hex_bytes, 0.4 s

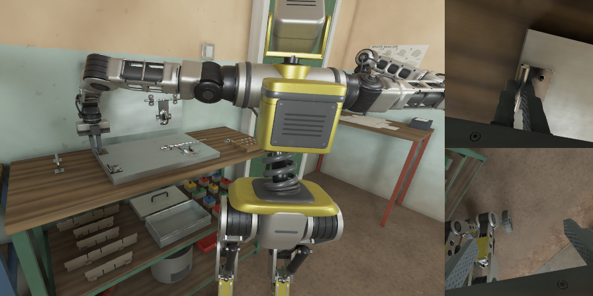R 546 160 904, 0 100 0, 100 0 2, 110. L -502 375 856, 0 100 1, 77 0 63, 11. Base. Camera 415, 2 36 93, 100 -6 0

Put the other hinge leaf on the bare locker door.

8008008008008008000008027FB7FD8057E2800C92800800800
